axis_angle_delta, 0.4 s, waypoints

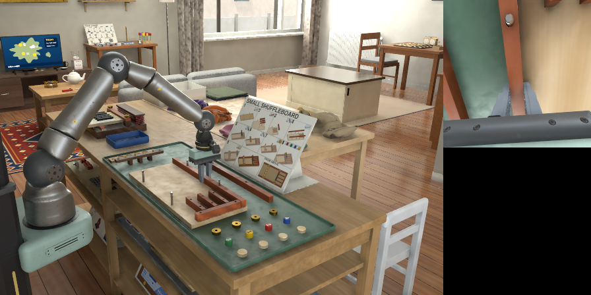R 558 -183 39, 0 0 -100, -96 29 0, 19. Base. Camera -558 -1156 693, 73 59 -34, 63 -78 0

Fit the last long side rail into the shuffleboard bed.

position: -0.1 0.0 -0.2; rotation: -0.75 0.66 0.00 0.7; gripper: 3.1
base: 0.0 0.0 0.0
